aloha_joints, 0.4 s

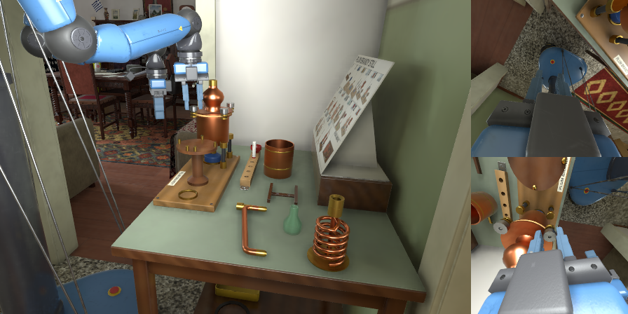R joints -47 17 87 -1 -102 131, 403 126 992, 4 3 -100, -99 -11 -4, 29. L joints 15 -25 120 0 -95 0, 274 266 931, 0 0 -100, 26 -97 0, 29. Torso joints 844. Base. Camera 473 -802 1176, 6 93 -35, 100 -6 2
[0.257, -0.436, 2.092, 0.002, -1.654, 0.003, 0.31, -0.818, 0.302, 1.518, -0.011, -1.773, 2.278, 0.31, 0.844, 0.000, 0.000, 0.000]

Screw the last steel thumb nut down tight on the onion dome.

[0.256, -0.436, 2.092, 0.002, -1.654, 0.003, 0.31, -0.818, 0.296, 1.526, -0.012, -1.766, 1.399, 0.31, 0.844, 0.000, 0.000, 0.000]
